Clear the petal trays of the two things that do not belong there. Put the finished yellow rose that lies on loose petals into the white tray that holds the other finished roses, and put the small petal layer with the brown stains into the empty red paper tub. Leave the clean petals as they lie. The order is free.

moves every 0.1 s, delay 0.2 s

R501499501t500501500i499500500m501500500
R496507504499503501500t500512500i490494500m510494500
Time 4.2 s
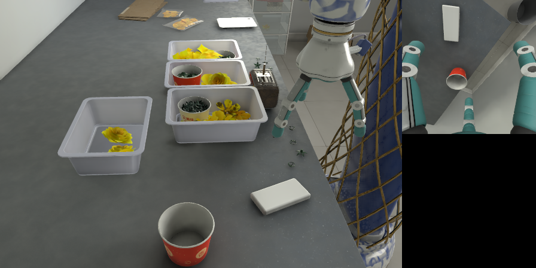C536 R549587377500600500501500400142t500418647i571541647m429541647e555524442

R488520509497507501500
R480533515496511502500t500510499i491495499m509495499
R475540519494514502500t500507499i491495499m509495499
R475542519494515501500t500506500i490495500m510494500
R476540518494514501500t500505500i496497500m504497500
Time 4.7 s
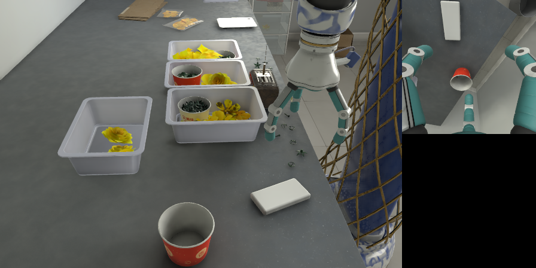C536 R544594380498600497492497400121t500431647i559534647m441534647e552530446

R480532514495512501500t500506500i496498500m504498500
R488520510t500498500i497498500m503498500
Rt500507501i483490499m517491499
Rt500503500i499499500m501500500
Rm497502500
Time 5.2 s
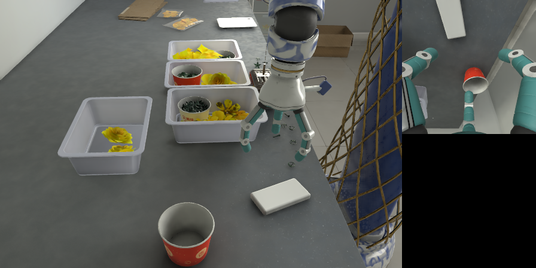C536 R536608386496600491476490404104t500438647i551530647m449529647e546543457

Rt500500499i507504500
hold
hold
R501500500
hold
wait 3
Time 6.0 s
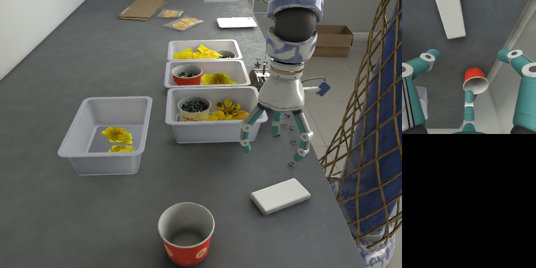C536 R536608386496599491475490404100t500442646i550529646m450529647e545544458

Re500496500
hold
hold
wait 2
Re500495501
hold
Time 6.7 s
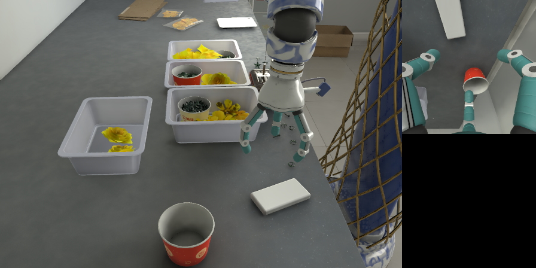C536 R536609386496599491475490404100t500442646i550529646m450529647e546543458

hold
hold
Re502504500
Re503508499
Re505511498
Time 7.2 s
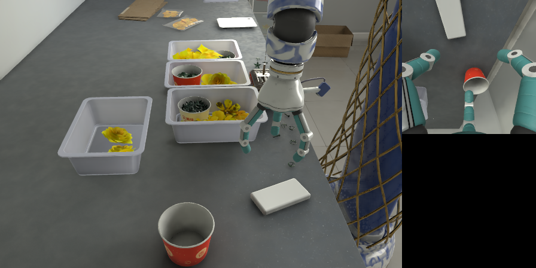C536 R536609386496599491475490404100t500442646i550529646m450529647e546542458

Re506512498
Re506510498
Re506510498
Re506510498
Re506510498
Re506510498
Re506510498
Re506510498
Re506510498
Re506510498
Re506510498
Re506510498
Re506510498
Re506510498
Re506510498
Re506510498
Re506510498
Re506510498
Re506510498
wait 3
R501497500
R501492500e499492499
R501485500
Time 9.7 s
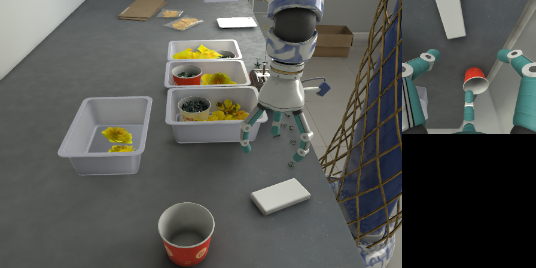C536 R536608386496599491475490404100t500442646i550529646m450529647e546544458

R501478500e499480500
R501473501e499476500
R500470500e499471500
R501470500e499471500
R501471500e499471499
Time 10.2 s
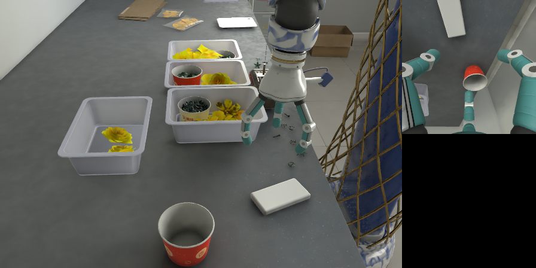C536 R536602386496599491475490404100t500442646i550529646m450529647e546538458

R501470500e499471500
R501471501e500472500
R501471501e500472500
R501470501e500471500
R501470500e499470499
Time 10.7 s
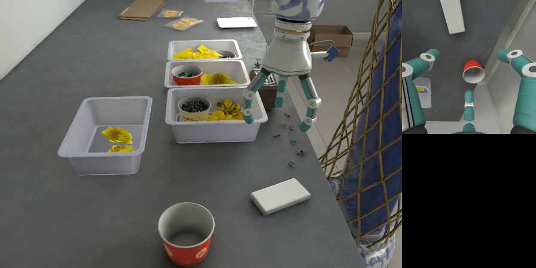C536 R536590386496599491475490404100t500442646i550529646m450529647e546525458

R501471500e499471499
R501471500e499471499
R501471500e499471500
R501471500e499471500
R501470500e499471500
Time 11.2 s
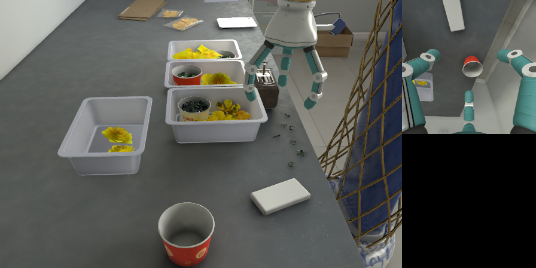C536 R536577386496599491475490404100t500442646i550529646m450529647e546513458

R501470501e500471500
R501471501e500471500
R501472501e500472500
R501475500e499473500
R501480500
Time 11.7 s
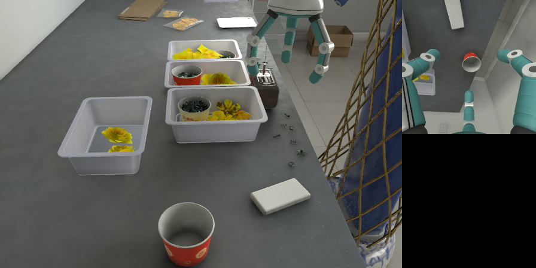C536 R536565386496599491475490404100t500442646i550529646m450529647e546500458

R501487500
Re500492500
hold
hold
R502500501
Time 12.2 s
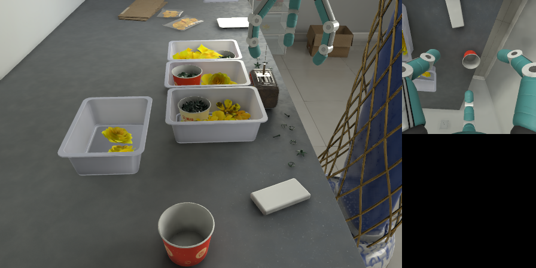C536 R535557386496599491475490404100t500442646i550529646m450529647e546493458

hold
hold
R499504500499501501500
R497510498
R495515497498501501500
R495516497498502501500
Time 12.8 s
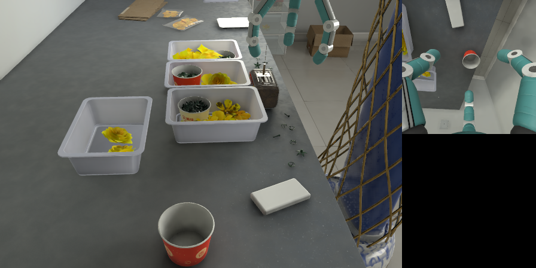C536 R535557386496599490475489404100t500442646i550529646m450529647e546492458

R495517497497502501500
R494519497497502501500
R492524496496503501500e520564494
R490528496496504502500e522561494
R488531495496504502500e521556494
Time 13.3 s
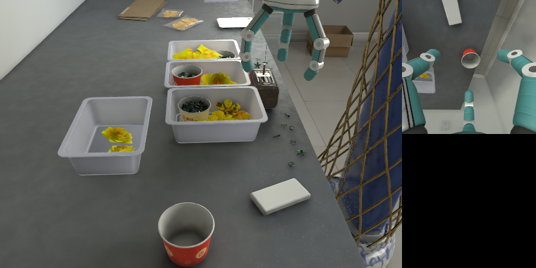C536 R533564384494599488473486405100t500442646i550529646m450529647e546498458

R485539497496505502500e519553498
R484543497495506503500e517550498
R484543497495506503500e514544501
R487535499495505503500e514537503
R490527505496505502500e518533503
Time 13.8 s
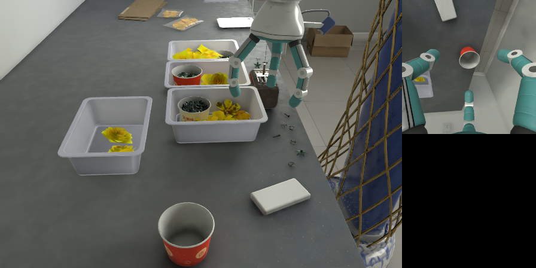C536 R527577382492598482468480407100t500442646i550529646m450529647e553519457

R493520510497505501500e521530502
R495518514498506501500e523527502
R495516516499506501500e522523502
R496513521500506500500e526522500
R499511528501507499500e531520500
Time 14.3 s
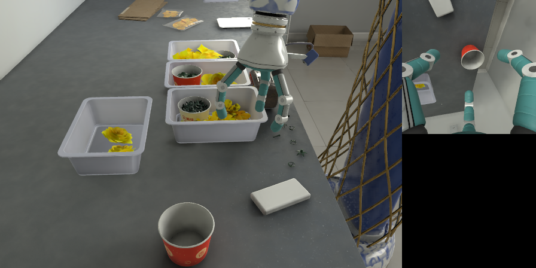C536 R523589384488597478461475411100t500442646i550529646m450529647e560534458

R499510535501508499500e533518501
R500511541502510499500e534515503
R499512550502512498500e534515504
R499513558502514498500e535515504
R499514565502515497500
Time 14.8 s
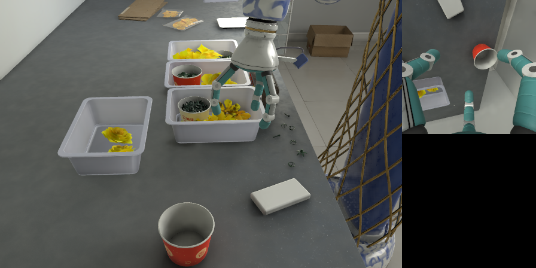C536 R521594394487597478453475415100t500442646i550529646m450529647e573542459

R500515567503515497500
R500514565503514497500
R499514563503514497500
R499514563503514497500
R498514564503515497500
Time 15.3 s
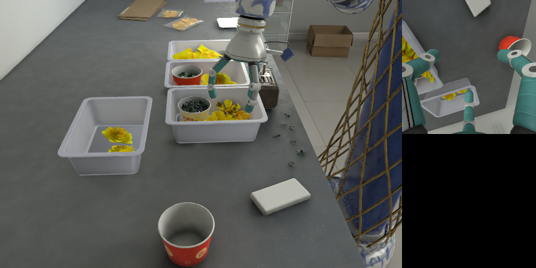C536 R520601423488598483434479428100t500442646i550529646m450529647e586548462

R498513566503515497500
R497513567503516497500
R498514568503515497500
R498514568503516497500e496509517
R498514567503515497500e495505517
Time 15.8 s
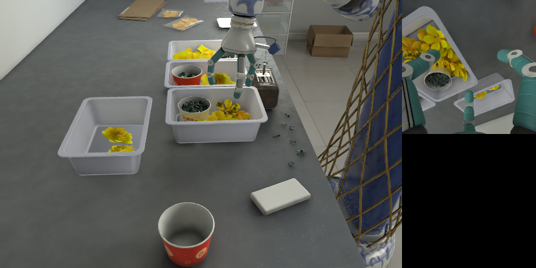C536 R519608452489599488419485443100t500442646i550529646m450529647e589553468

R497513567503516497500e491504517
R497514567502515497500e487508519
R497514567502516497500e484510520
R497514568502515497500e481509521
R497514567503515497500e479508521
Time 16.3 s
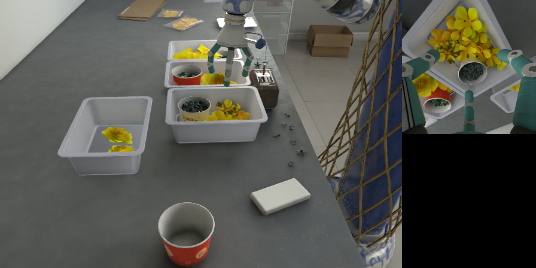C536 R518615481492599493408490463100t500442646i550529646m450529647e587557476

R496514567503515497500e476507522
R497514567502516497500e474510525
R497514568502516497500e473511527
R498515567502515497500e472512529
R498513560502513497500e474511527
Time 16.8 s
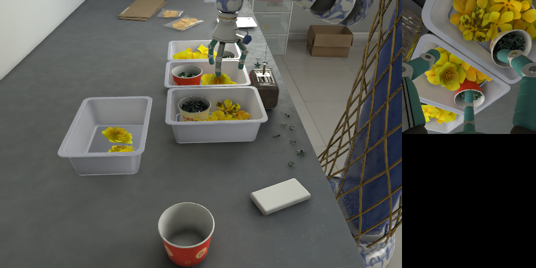C536 R516621511496600497401495485100t500442646i550529646m450529647e578560485

R499511549502511497500e478509523
R500506531502507498500
hold
R500500504501501500500
hold
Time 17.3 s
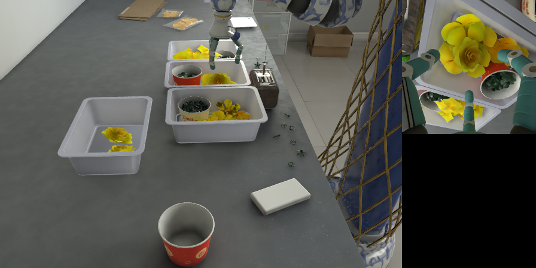C536 R516627534500600499400500502100t500442646i550529646m450529647e567565496

hold
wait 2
R501499498
hold
hold
R501499499
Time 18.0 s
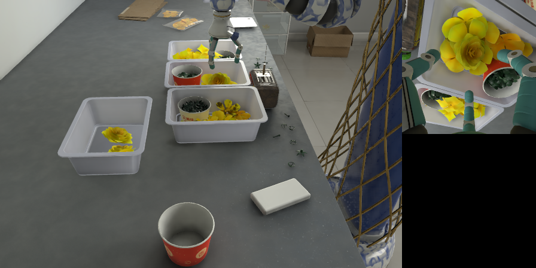C536 R515627536500600500400500504100t500442646i550529646m450529647e567565497

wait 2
R499513500
R497527501
R497539502e506526513
R498543501e508529513
R500541501e509527512
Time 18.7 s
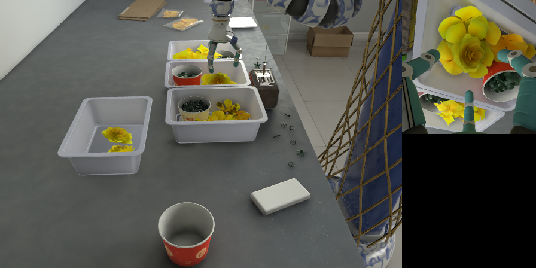C536 R515632536500600500400500504100t500442646i550529646m450529647e567567498

R500536500
R501529499e507519508
R501523500e506516507
R501513500
hold
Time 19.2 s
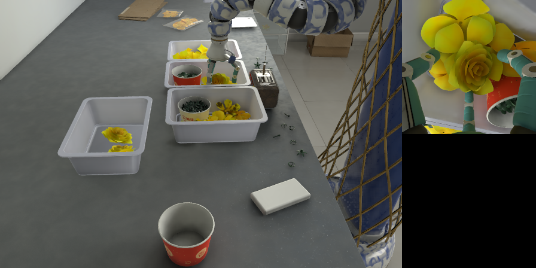C536 R514648537501600500400501504100t500442646i550529646m450529647e570577502

hold
hold
Rt500508500i494497500m505497500
Rt500514500i489494500m510494500
Ri489494500m510494500
Rt500511500i490494500m510494500
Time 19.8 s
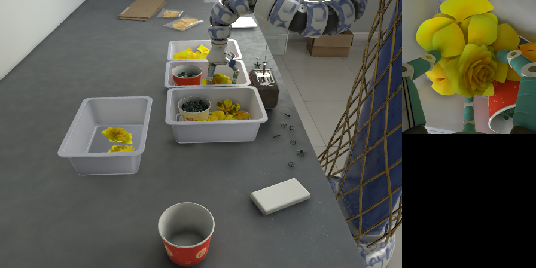C536 R514651537500600500400500504093t500446646i547527646m453528647e571580504

Rt500511500i490494500m510494500
Rt500511500i490494500m510494500
Rt500511500i490494500m510494500
Rt500511500i489494500m511494500
Rt500511500i489493499m511494499
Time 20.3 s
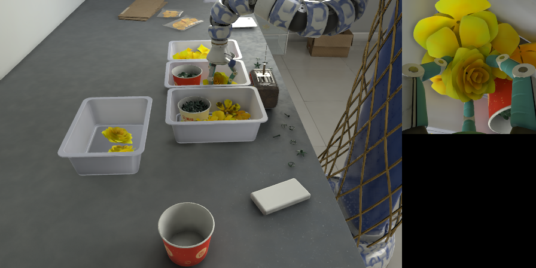C536 R514651537500600500400500504061t500463646i534520647m466520647e571580503

Rt500501500i496498499m503498499
Rt500505498i491495496m508495497
Rt500505498i490494496m508495497
hold
Ri492495498
Ri493496498
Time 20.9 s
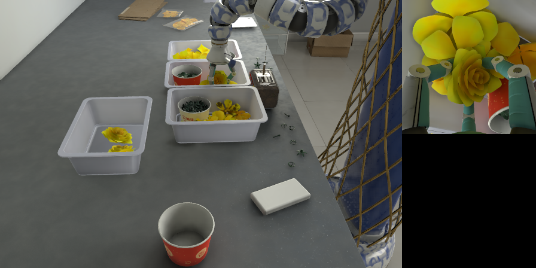C536 R514651537500600500400500504044t500473646i527516647m474515646e571580503

R501493499
R501486499
R500475499
R500466500
R501457500e489473489
R502453499m505498499e487467486
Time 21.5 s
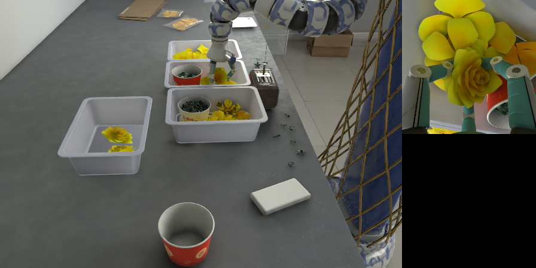C536 R514648537500600500400500504039t500475646i526515647m476513646e571579503

R501452499e487462484
R501456499e488464486
R502470500e492474490
R502484499
hold
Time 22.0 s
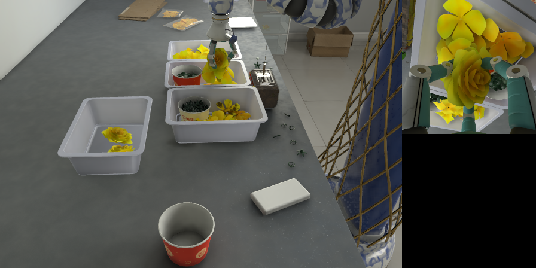C536 R514628537499600500400499504039t500475645i526514647m476513646e566566498

hold
hold
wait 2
R500513500
R500527499e507518507
R501538499e510529511
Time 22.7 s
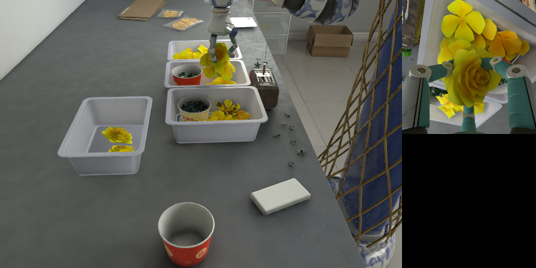C536 R514624537500600500400500504039t500475645i526514647m476513646e565562496

R501539500499501501500e511528512
R501537500
R501533499e509523510
R500527499e508524510
R501522499e507521508
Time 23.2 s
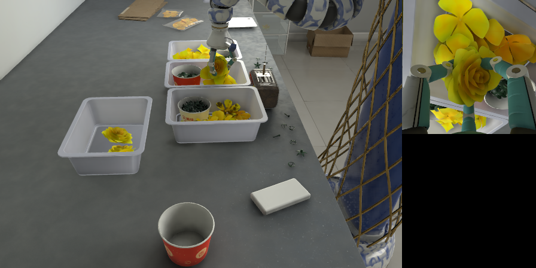C536 R514639537500600500400500505038t500475645i526514647m476513646e568572500

R501520500
R501518499
R501512499
hold
R500501500
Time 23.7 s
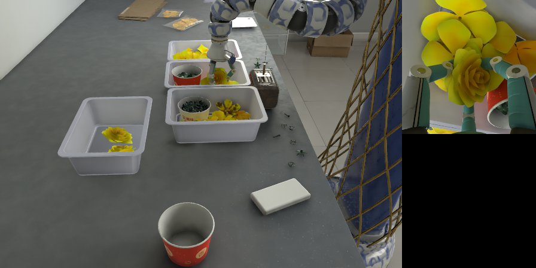C536 R514649537500600500400500505038t500475645i526514647m476513646e571580503

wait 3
Rt500502500
Rt500494502i501501500m497503501
Rt500479502i514509501m484510502
Rt500470501i523514500m476515501
Rt500473499i522512499m478513499
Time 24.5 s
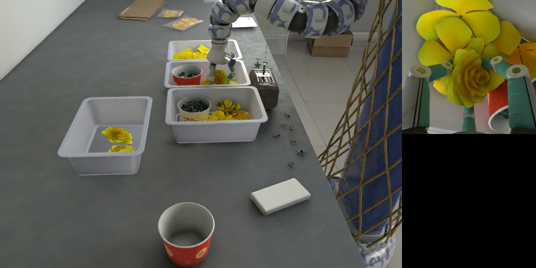C536 R514651537500600499400500505045t500471647i528516647m474515647e571580504

Rt500486499i514507499
Ri505503499m494503499
hold
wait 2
R497493501501499500500t500495500i505502500m496503500
R494487503501498500500
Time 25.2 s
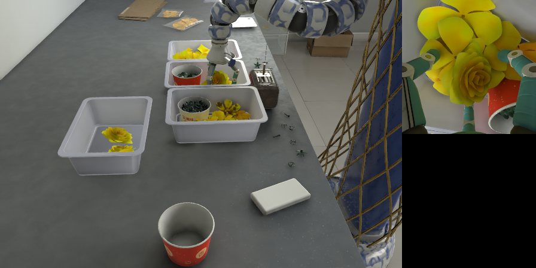C536 R514651537500600499400500505100t500442647i550529646m450529647e571580504

R494488503
Ri501501500
R501498500500499499500
hold
hold
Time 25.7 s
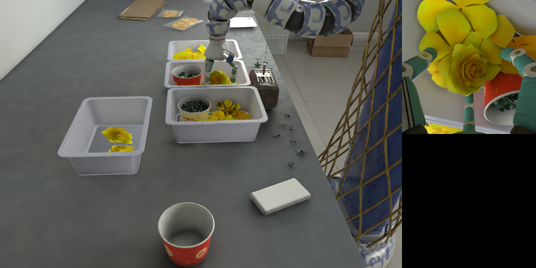C536 R512647538500600500400500503109t500437647i554531647m446531647e569580504

Rt500507500i495497500m505497500
Rt500513500i490494500m510494500
Ri490494500m510494500
Ri490494500m510494500
Rt500503500i490494500m510494500
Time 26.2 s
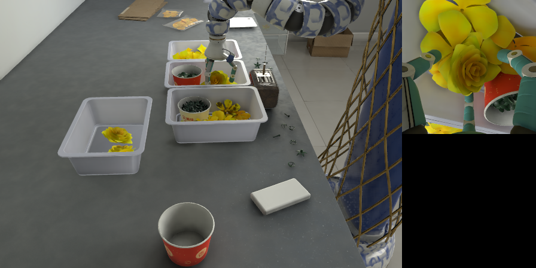C536 R512647538500600500400500502098t500444647i550529647m450529647e568580504

Rt500503500i490494500m510494500
Rt500505500i490494500m510494500
Rt500512500i490494500m510494500
Rt500512500i489494500m511494500
Rt500513500i489494500m511494500
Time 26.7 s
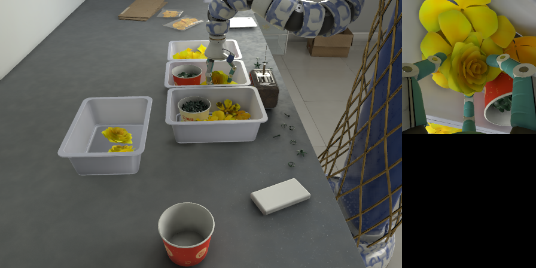C536 R512647538500600500400500502066t500454647i533519647m467519647e568580504

Rt500513500i490494500m510494500
Rt500514499i494496499m506496499
Rt500503499i495497498
Rt500506498i489494496m510494496
Rt500506498i488493496m511494496
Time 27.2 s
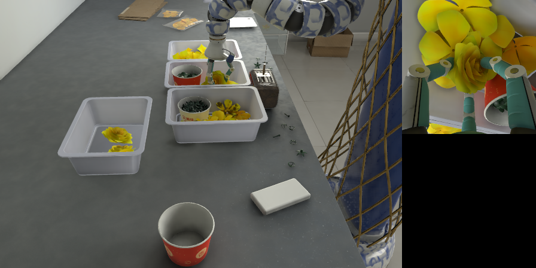C536 R512647538500600500400500502044t500469648i526515648m475515648e568580504

hold
R501499499
R501494499
R501488499
R500479499e496483493
R500472499e493474489
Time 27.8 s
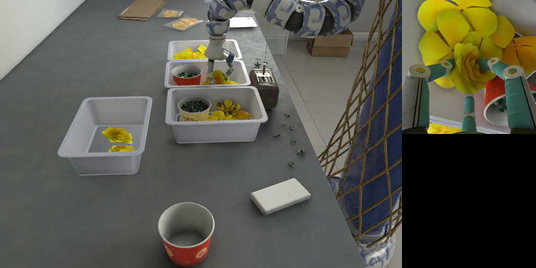C536 R512647538500600500400500502036t500472647i523513647m479512646e568580504

R500464500m506496498e491471488
R500459499e490474489
R500457499e489472489
R501461499e490470488
R502473499e493476491
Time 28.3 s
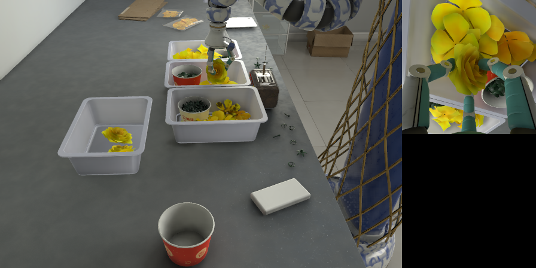C536 R512635538500600500400500503036t500472647i522513647m480512646e566570500

R501486499
hold
hold
hold
hold
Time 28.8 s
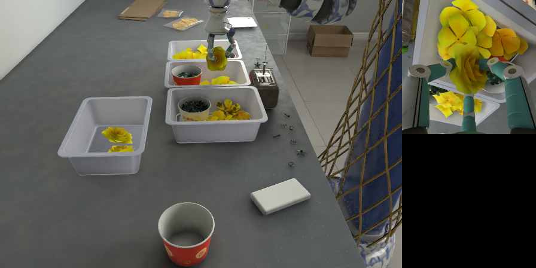C536 R512624538500600500400500502035t500472647i522513647m480511646e563562497

R488496490500498503500
R473492480500496506500e497500495
R459490469501494508500e493503493
R452490464501494509500e490502493
R448491460500493509500e487501494
R447492459500493510500e484505496
